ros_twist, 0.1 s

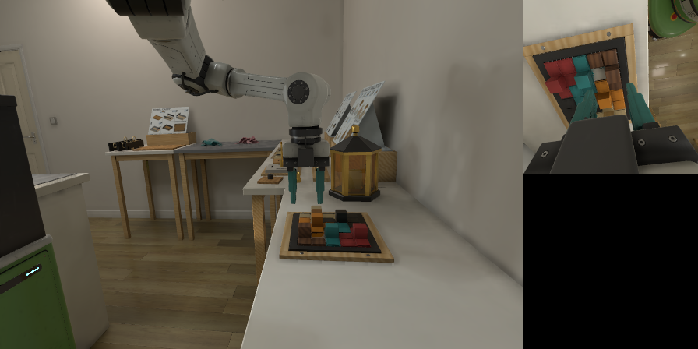R 531 215 106, 0 0 -100, -100 -1 0, 47. Base. Camera 544 -391 296, -18 96 -22, 98 17 -5

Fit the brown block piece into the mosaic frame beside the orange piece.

twist: {linear: {x: 0.067, y: 0.047, z: 0.152}, angular: {x: 0.00, y: 0.00, z: 0.00}}
gripper: {position: 0.047}
cmd_vel: {linear: {x: 0.000, y: 0.000}, angular: {z: 0.00}}
